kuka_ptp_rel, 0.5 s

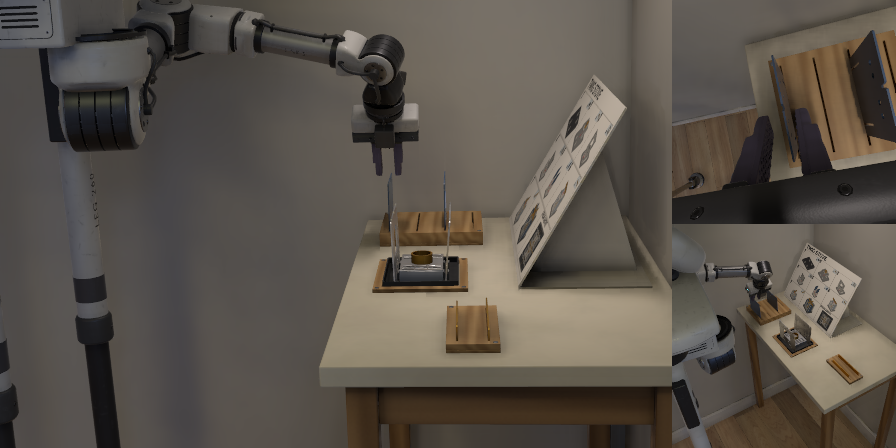R joints -102 106 98 106 -74 -84 77, 542 478 128, -6 48 -88, 99 11 -1, 22. Torso joints 619. Base. Camera 893 -1410 495, -23 95 -24, 97 22 -5

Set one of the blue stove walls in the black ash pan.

PTP_REL {A1 0.08, A2 -1.96, A3 1.77, A4 -1.28, A5 2.26, A6 1.57, A7 0.39}
